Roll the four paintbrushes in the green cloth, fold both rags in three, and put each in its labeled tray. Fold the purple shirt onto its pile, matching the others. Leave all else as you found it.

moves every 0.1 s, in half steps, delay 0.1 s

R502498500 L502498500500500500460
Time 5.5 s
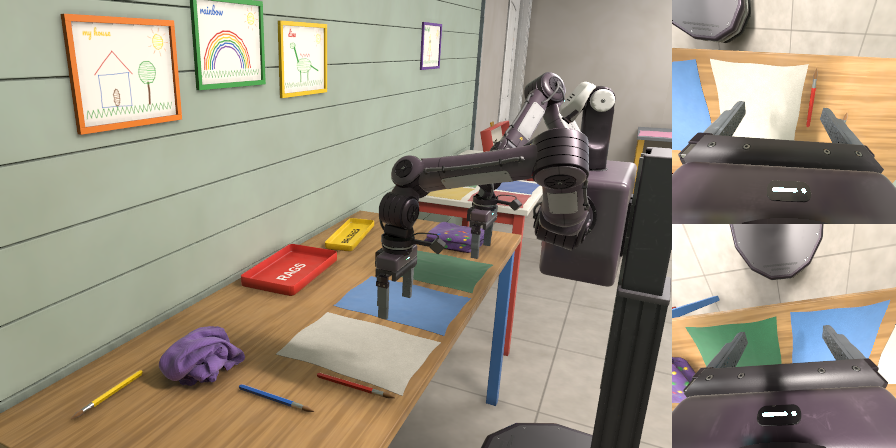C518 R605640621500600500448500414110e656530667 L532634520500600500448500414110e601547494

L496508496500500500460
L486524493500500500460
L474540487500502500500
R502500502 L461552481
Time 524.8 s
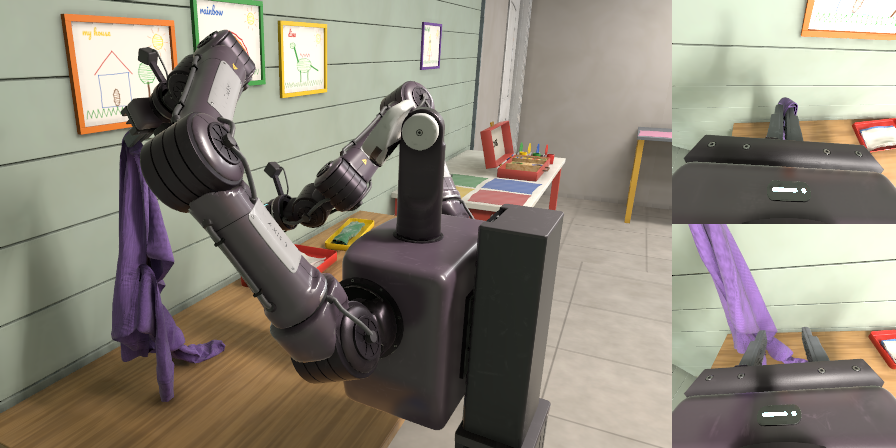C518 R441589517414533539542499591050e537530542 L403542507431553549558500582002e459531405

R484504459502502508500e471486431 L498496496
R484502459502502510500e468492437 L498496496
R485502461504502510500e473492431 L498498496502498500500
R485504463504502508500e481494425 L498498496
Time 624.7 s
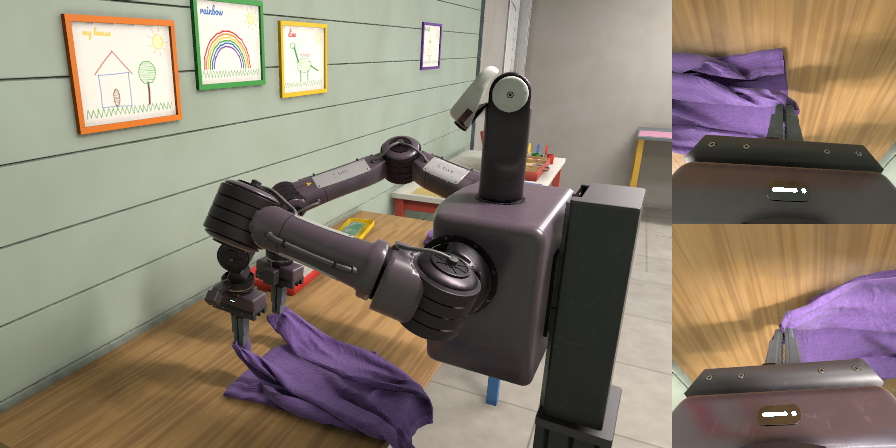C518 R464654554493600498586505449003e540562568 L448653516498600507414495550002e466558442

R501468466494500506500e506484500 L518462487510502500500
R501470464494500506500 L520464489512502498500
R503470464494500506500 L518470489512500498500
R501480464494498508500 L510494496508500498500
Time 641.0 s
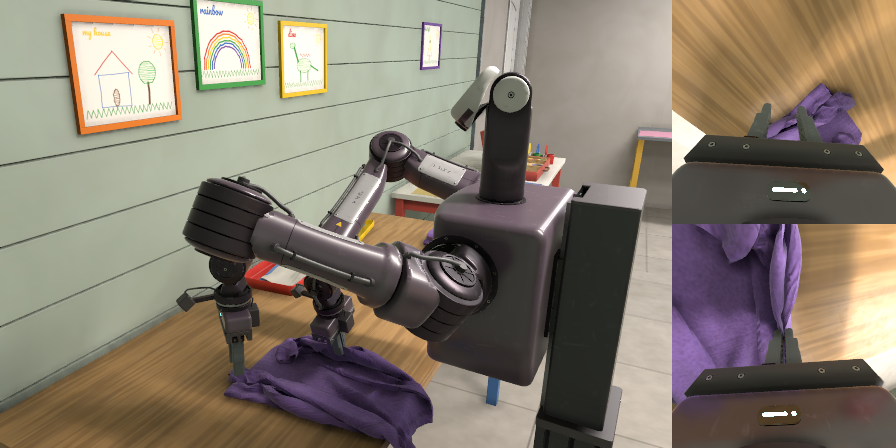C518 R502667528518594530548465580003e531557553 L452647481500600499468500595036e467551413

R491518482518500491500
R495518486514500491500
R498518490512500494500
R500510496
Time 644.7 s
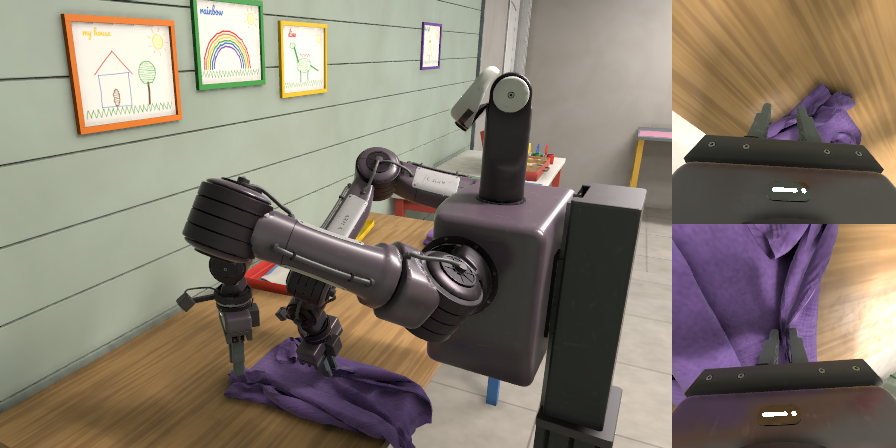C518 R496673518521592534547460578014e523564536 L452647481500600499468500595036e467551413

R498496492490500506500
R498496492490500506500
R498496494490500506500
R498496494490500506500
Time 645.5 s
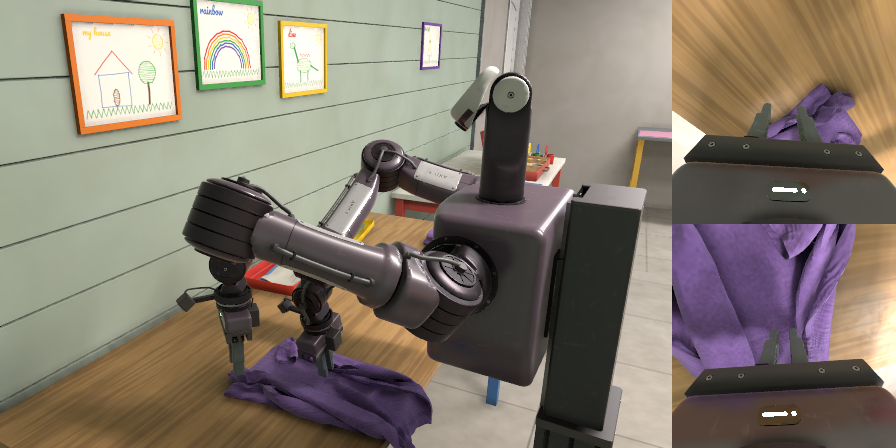C518 R494671515512597521550476583014e527561546 L452647481500600499468500595036e467551413

R498474498490500504500
R498476500492500504500
R498480500494500504500
R500484500496500502500
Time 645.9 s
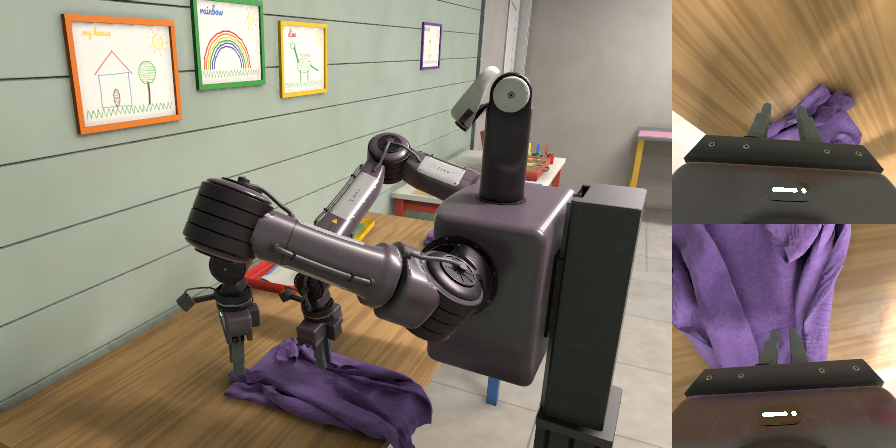C518 R493666514508599514551484585014e530558552 L452647481500600499468500595036e467551413

R502490500
hold
hold
hold
hold
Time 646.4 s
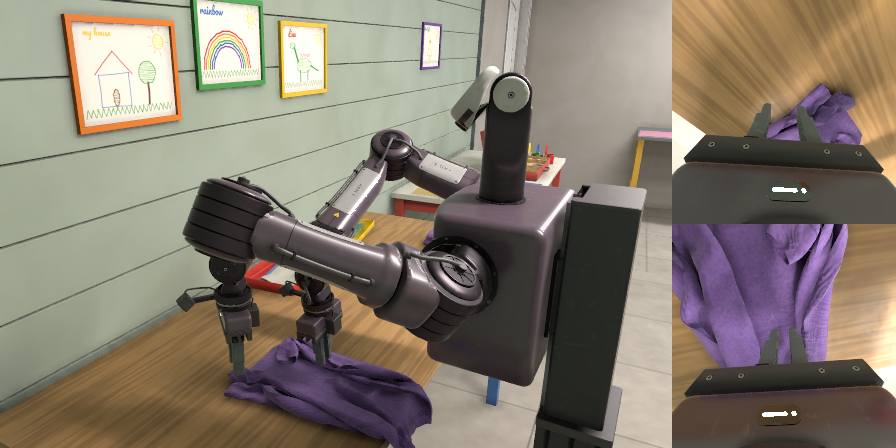C518 R493664514507599512551486585014e531557553 L452647481500600499468500595036e467551413

hold
R504500502
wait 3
R500492508498504502521 L502502504502506500504
R499488518496510504500 L500506510502514500500
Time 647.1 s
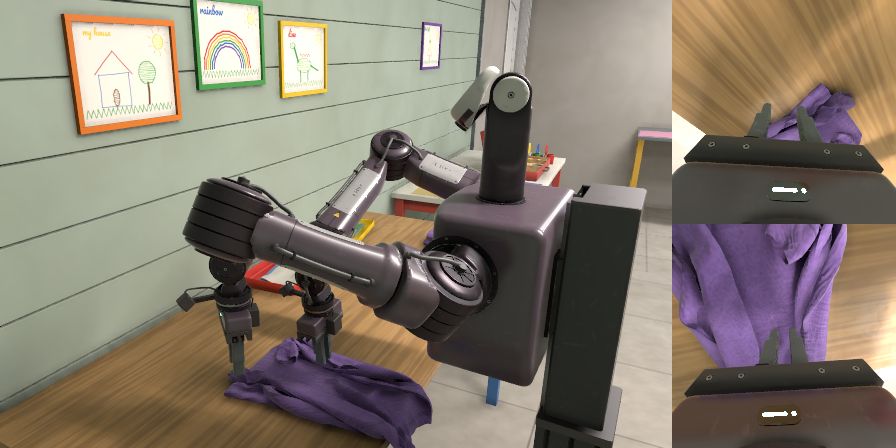C518 R493664515507599512551486585014e531557553 L452647481500600500468500595036e467551413

R497484526494514504500 L499510514502520500500e499498518
R495480530494516504500 L499510516502522500500e499500518
R495478530494518506500 L499510516504524500500e494510512
R497478528494518506500 L499512516504524500500e488524508
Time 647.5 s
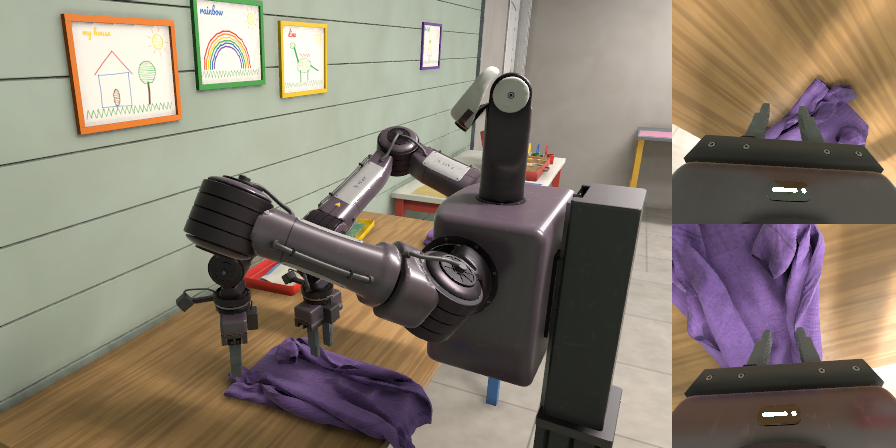C518 R492660520505600507561491579035e536556559 L451650484500600501483499599040e467551415

R495478530494518504500 L499512516504524500500
R495480532496518504500 L499512516502524500500
R495480532496518504500 L499512516502524500500
R495480530494518504500 L501512516504524500500
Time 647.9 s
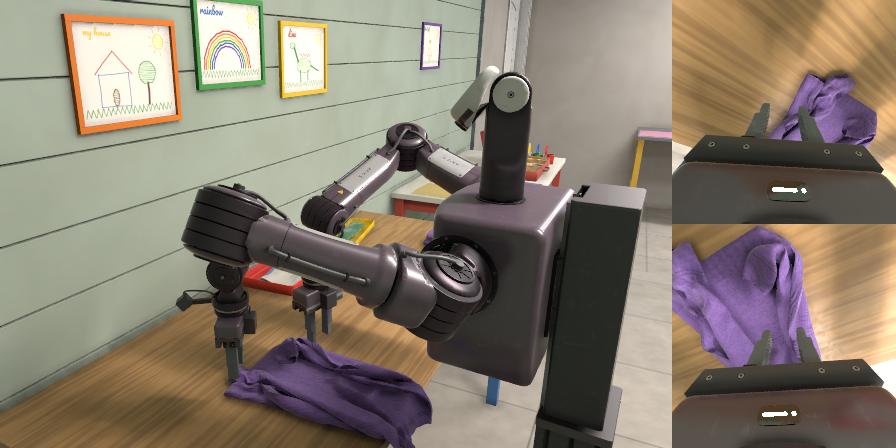C518 R490655527502600503571496570035e541554566 L450653487501600503502497600040e465554417

R495482528494518504500e521494515 L499512516504526500500
R495486526498520502500 L499512516502526500500e495514516
R495488526500520502500 L499512516504524500500e490524512
R493488524500518500500 L499510516504524500500
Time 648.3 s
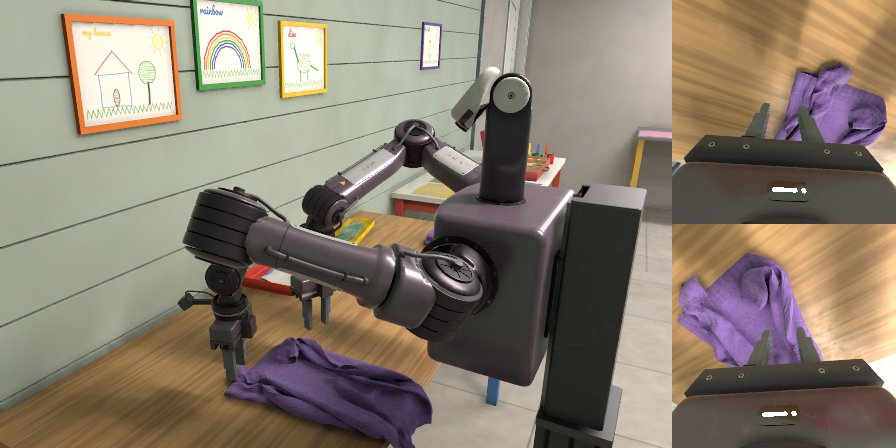C518 R488652533500600500581500559035e546553570 L449656491503600506521494597040e465556420

R493490524500518500500 L499512514504524500500
R495492522500520500500 L499512516504524500500
R495492522500520500500 L501512516502524500500
R495492522500520500500 L499514516502524502500
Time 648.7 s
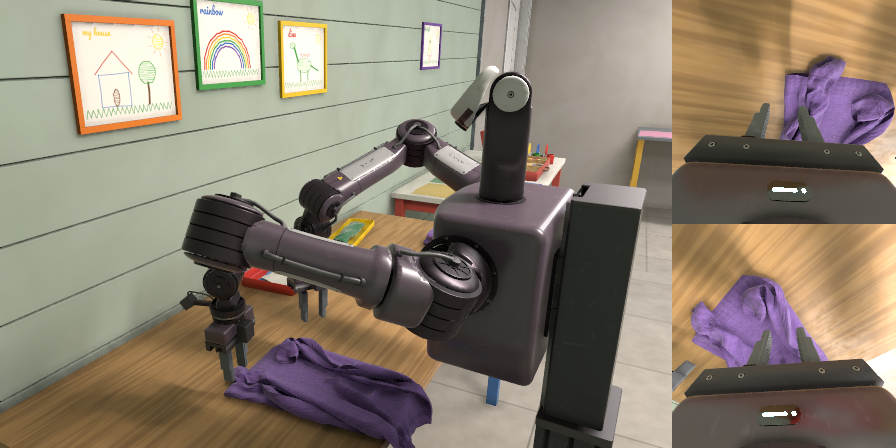C518 R486650539500600500589500546035e548553571 L449659495504600508539491592040e463559422

R495492524500520500500 L499528514504520502500
R493490522500518500500 L498542510502514500500
R495490520500516500500 L500550506500508500500e491542518
R495492518500516500500 L502552504e490546512
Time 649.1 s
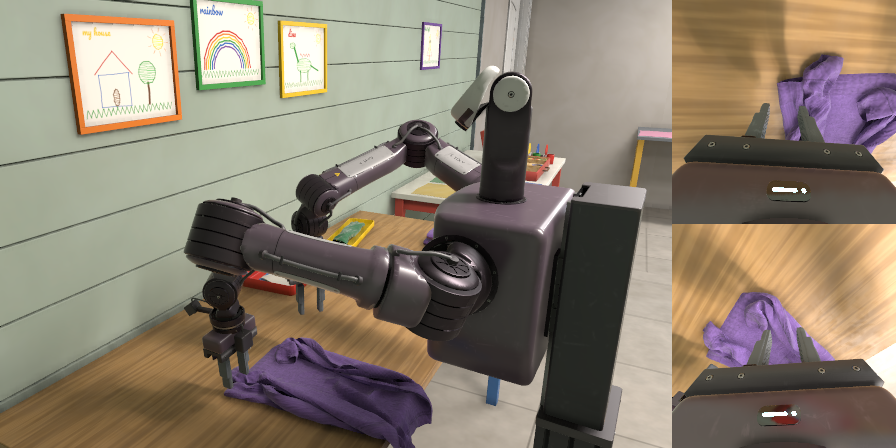C518 R484648544500600499594500533035e549554573 L448666497505600508551490585040e463561426

R497494514500514500500 L502544500
R498496510500510500500 L500532502502500500500
R502498506 L502516500
R502498502
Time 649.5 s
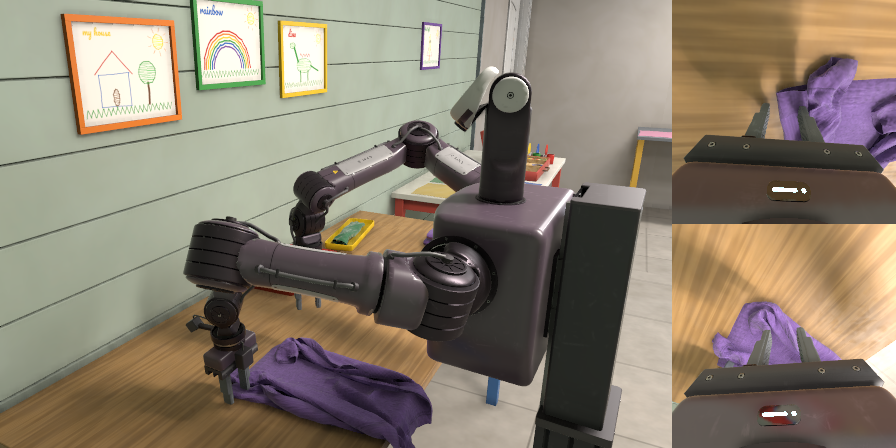C518 R483648547500600499597500524035e549554573 L448675498505599509552490585040e461569428

hold
hold
L502500500
hold
R502498498
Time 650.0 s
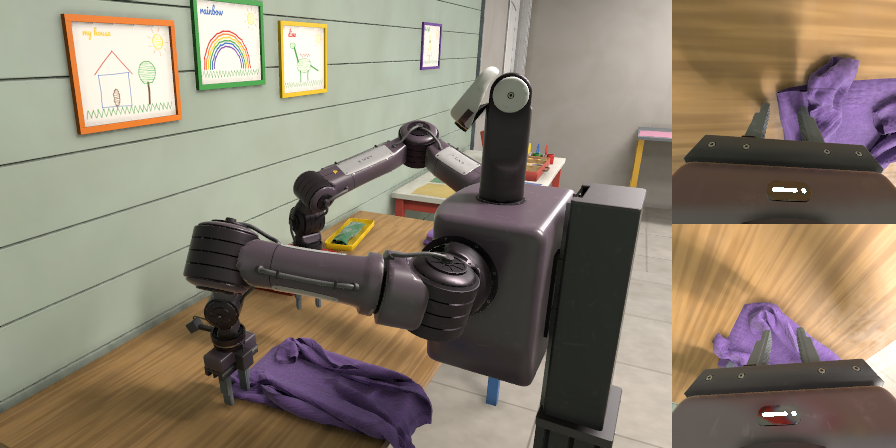C518 R483647547500600499597500524035e549554573 L448675498505599509552490585040e461569428

hold
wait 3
L502502500
L502504500
L502504500
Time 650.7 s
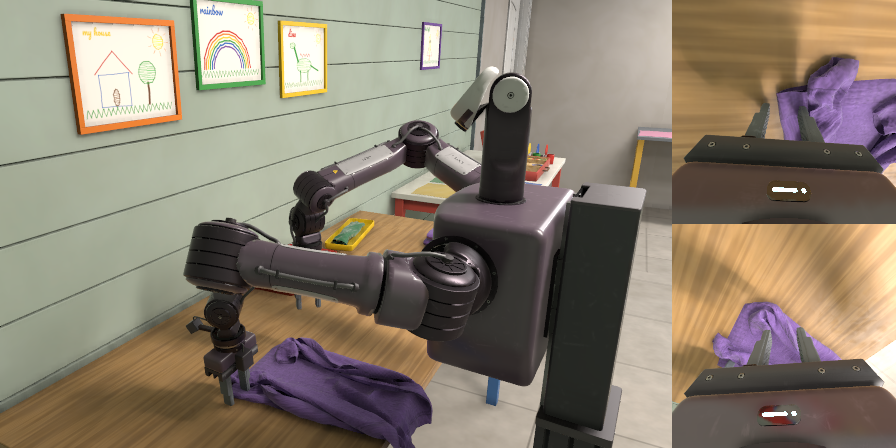C518 R483647547500600499597500524035e549554573 L448676498505599509552490585040e461569428

L502504500
L502506500
L502508500
hold
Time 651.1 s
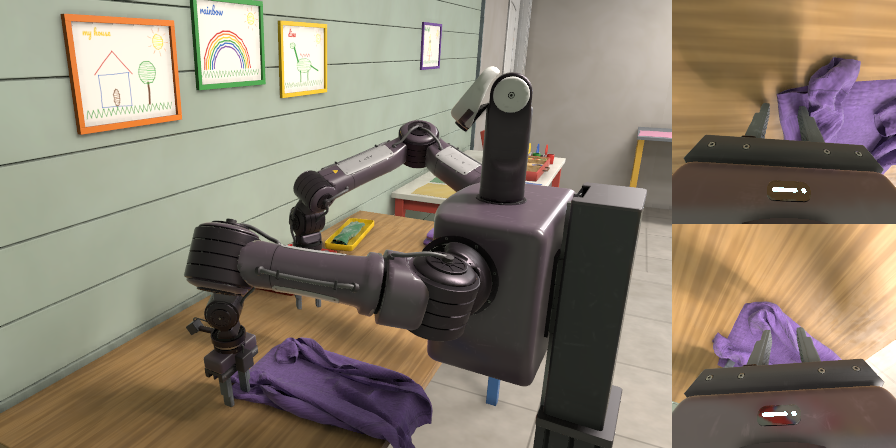C518 R483647547500600499597500524035e549554573 L448676498505599509552490585040e461570429

hold
L502506500500500500497
hold
hold
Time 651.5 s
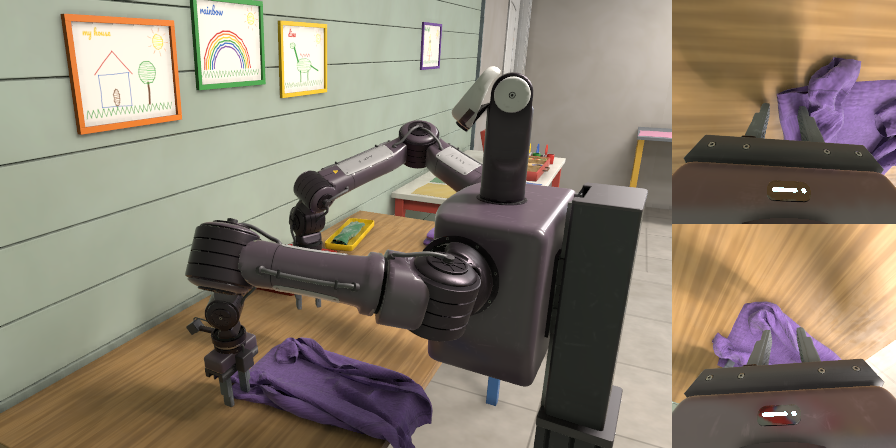C518 R483647547500600499597500524035e549554573 L448676498505600508552491585040e461570429

L502504500502500500496
hold
L504502502502500500497
hold
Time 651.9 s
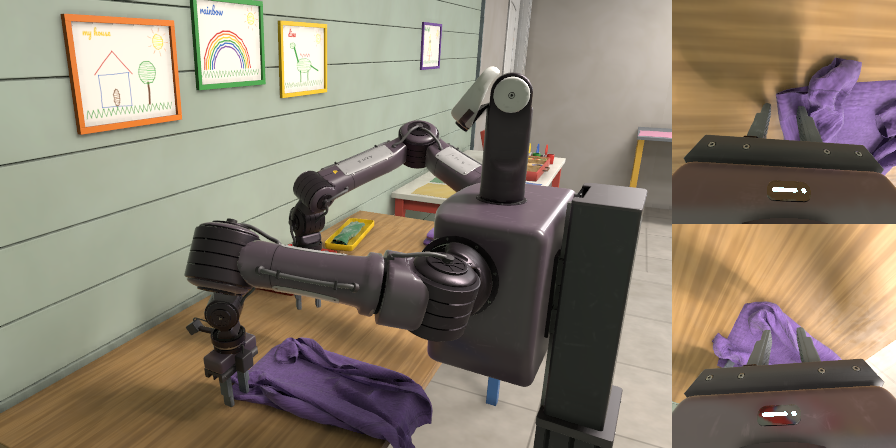C518 R483647546500600499597500524035e549554573 L447676498505600508552491585037e461570429

L504502500500500500497
hold
L502502498500500500497
hold
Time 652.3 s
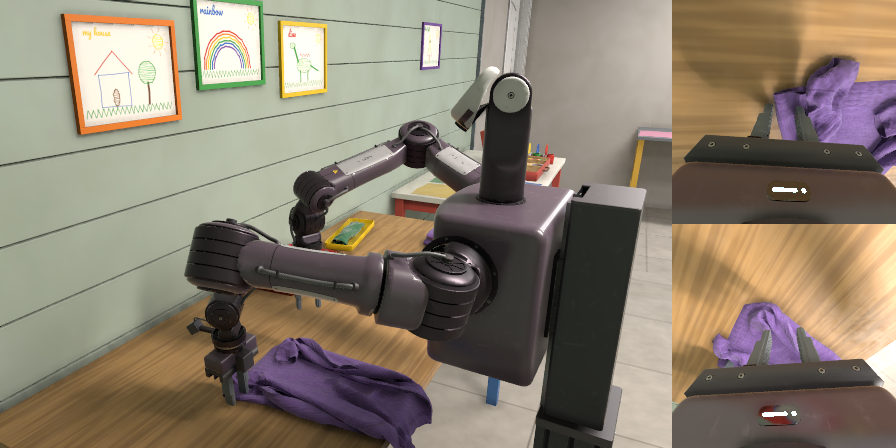C518 R483647547500600499597500524035e549554573 L448676498505600508552490585031e461570429

L502502498500500500497
R502500498 L502504498
L502504498500500500497
hold
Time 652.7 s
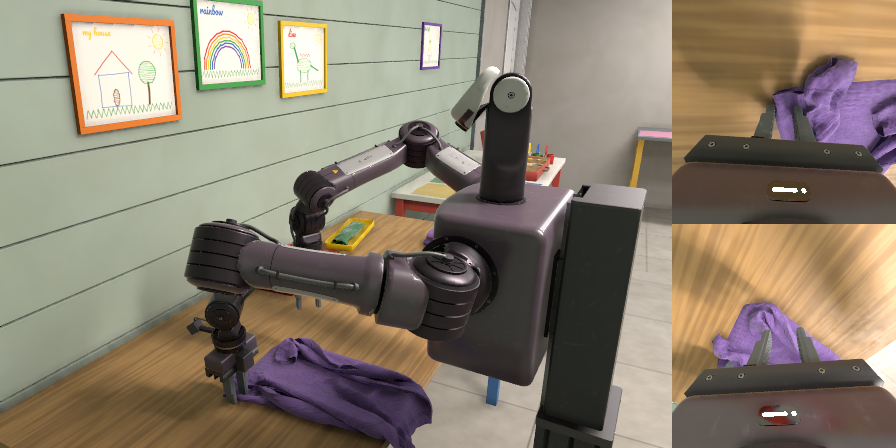C518 R483647547500600499597500524035e549554573 L448676498505599509552490585025e461570429

L502506496498500500497
hold
L502506496498500500497
hold
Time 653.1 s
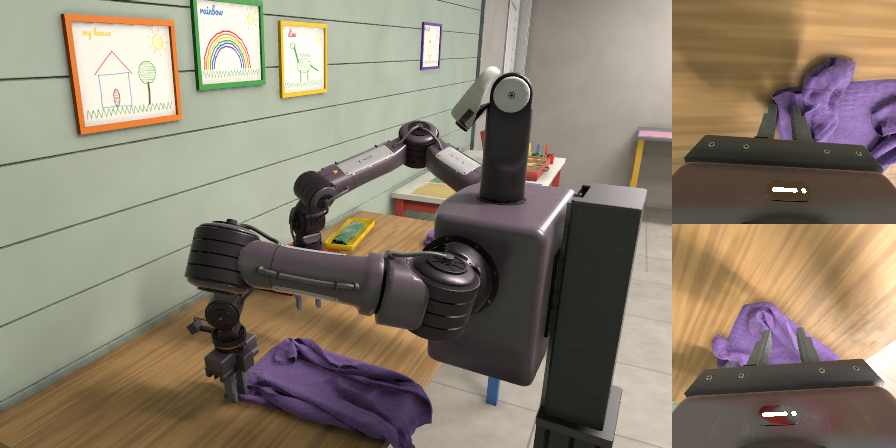C518 R483647547500600499597500524035e549554573 L448676499505599509552490585020e461570429

L500504494498500500497
hold
L502506496500500502497
hold
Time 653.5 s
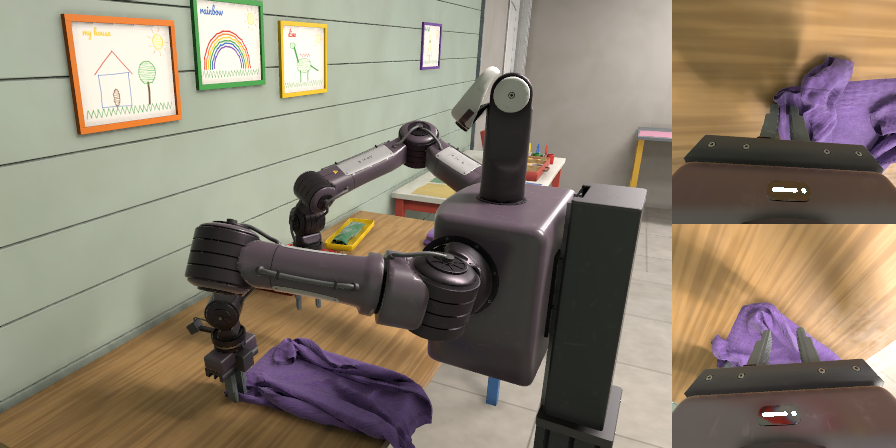C518 R483648547500600499597500524035e549554573 L448676499506599509552489585015e461570429

L502504494498500500497
hold
L500506496498500500497
hold
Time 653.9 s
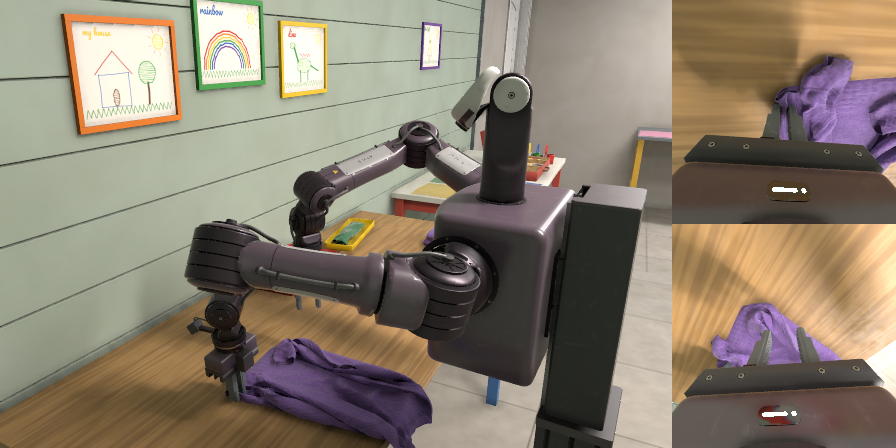C518 R483648547500600499597500524035e549554573 L448676498505599509552489585010e461570428

L502506496498500500497
hold
L502504498
L504504500
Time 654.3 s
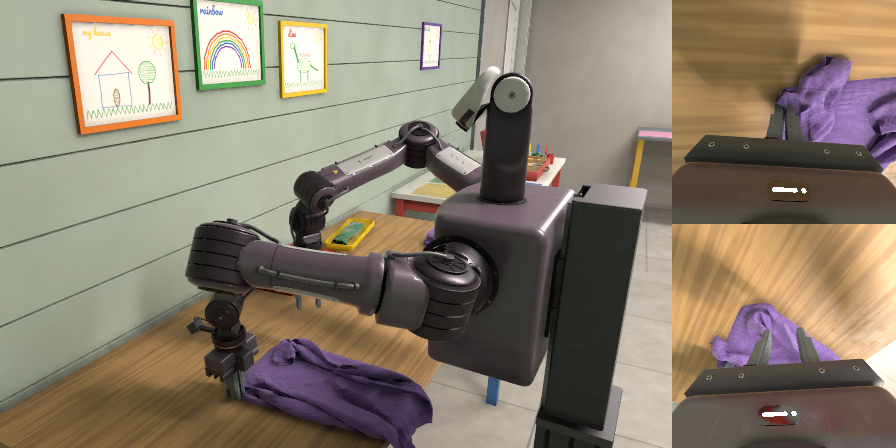C518 R483647547500600499597500524035e549554573 L448676499505599509552490585003e461570429

L504506502
L506504502500500502508
L506504504
L506504504500500500500
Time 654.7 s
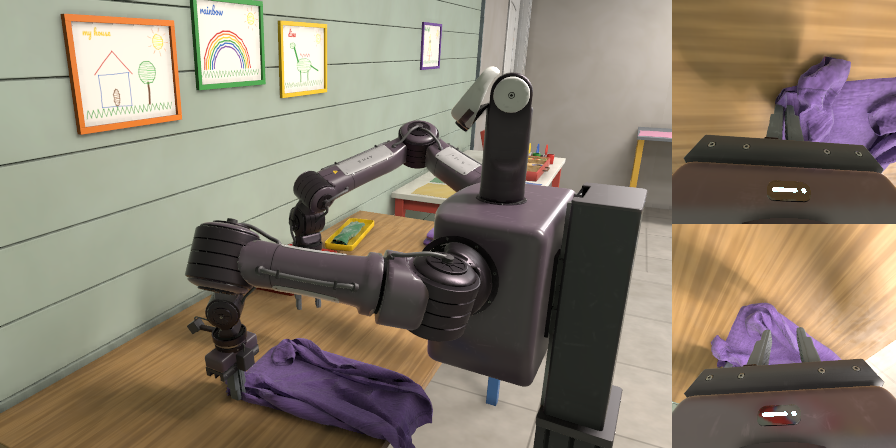C518 R483647546500600499597500524035e549554573 L448676499505600509552490585003e461570429

L506504504
L506504504
hold
L504504502
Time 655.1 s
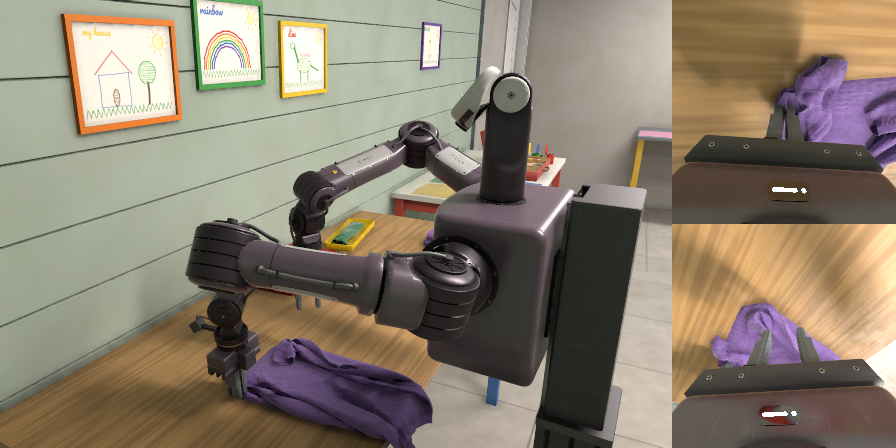C518 R483648546500600499597500524035e549554573 L449676500505600509552490585004e461570430

hold
hold
hold
L504494500498500500490
L506486500494500502500
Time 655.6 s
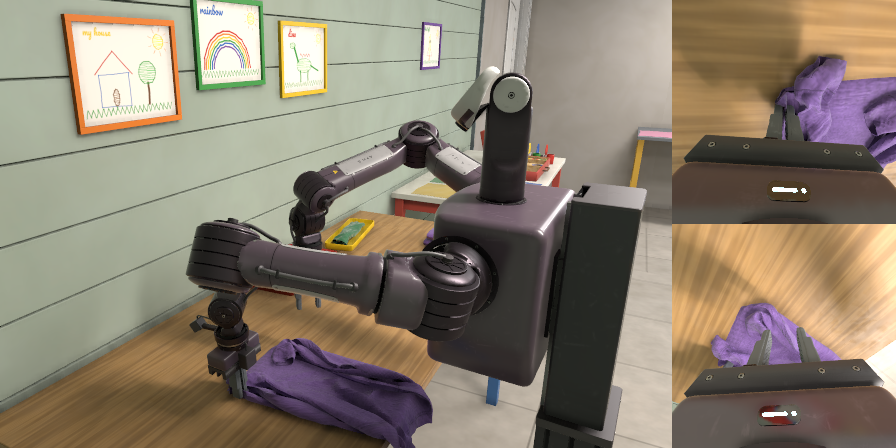C518 R483647546500600499597500524035e549554573 L449676500505600509552490585004e461570430

R502498500 L506478504492500504500
L506472508492500506500
L508470512490500506500
L511470516488500506500
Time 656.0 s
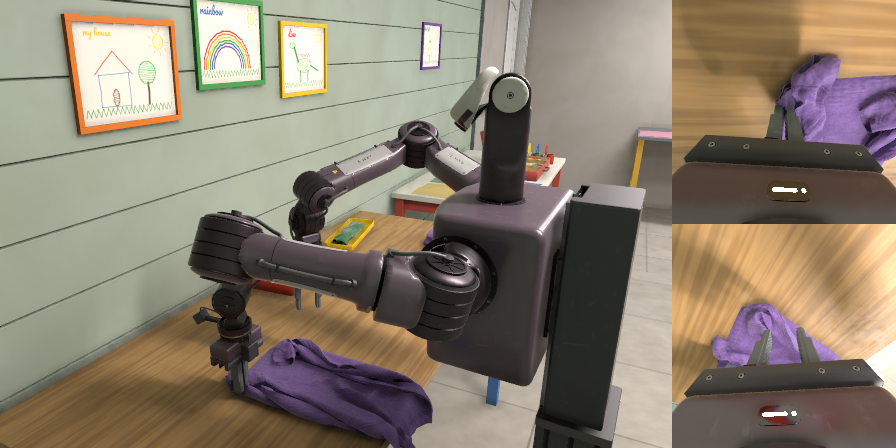C518 R483647547500600499597500524035e549554573 L450672501502600504552495585003e462567433

L515474521488500506500
L515480525488500508500
L517488527486500509500
L519494527486500509500
